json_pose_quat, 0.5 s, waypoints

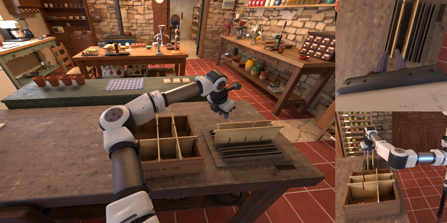R 747 -347 1008, 19 -45 -87, -92 -39 0, 22. Base. Camera 257 -12 1411, 80 -11 -59, -13 -99 0
{"arm": {"position": [0.747, -0.347, 1.008], "rotation": [0.140, 0.806, -0.536, 0.209], "gripper": 0.022}, "base": [0.000, 0.000, 0.000]}

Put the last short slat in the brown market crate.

{"arm": {"position": [0.749, -0.465, 0.974], "rotation": [0.187, 0.669, -0.697, 0.178]}}
